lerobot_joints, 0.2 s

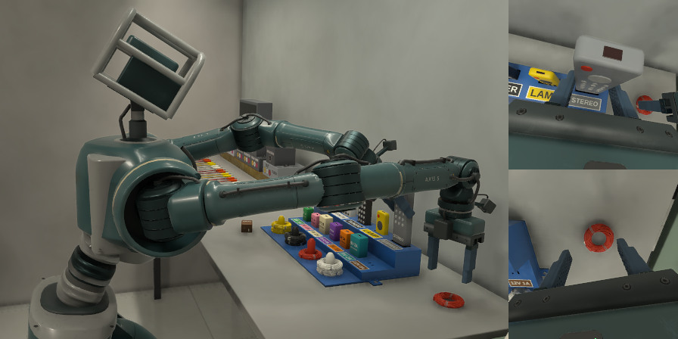R joints 103 27 -111 41 109 -89 -2, 628 -306 63, 1 0 -100, 25 -97 0, 72. L joints 109 -14 -104 51 -104 69 -109, 627 -128 147, 68 -1 -73, -1 -100 0, 52. Torso joints 244. Base. Camera -89 -1106 463, 32 93 -19, 94 -33 2
{"right_j1.pos": 103.0, "right_j2.pos": 26.8, "right_j3.pos": -111.0, "right_j4.pos": 41.5, "right_j5.pos": 108.9, "right_j6.pos": -88.6, "right_j7.pos": -2.3, "right_grip.pos": 65, "left_j1.pos": 108.9, "left_j2.pos": -14.5, "left_j3.pos": -104.2, "left_j4.pos": 51.1, "left_j5.pos": -104.1, "left_j6.pos": 69.2, "left_j7.pos": -109.2, "left_grip.pos": 47, "t1.pos": 243.6, "forward.pos": 0.0, "left.pos": 0.0, "turn_left.pos": 0.0}

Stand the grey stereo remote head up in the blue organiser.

{"right_j1.pos": 103.0, "right_j2.pos": 26.8, "right_j3.pos": -111.0, "right_j4.pos": 41.6, "right_j5.pos": 108.9, "right_j6.pos": -88.5, "right_j7.pos": -2.3, "right_grip.pos": 65, "left_j1.pos": 107.8, "left_j2.pos": -14.4, "left_j3.pos": -105.2, "left_j4.pos": 52.0, "left_j5.pos": -105.1, "left_j6.pos": 68.3, "left_j7.pos": -107.8, "left_grip.pos": 38, "t1.pos": 243.6, "forward.pos": -0.1, "left.pos": 0.1, "turn_left.pos": 0.0}
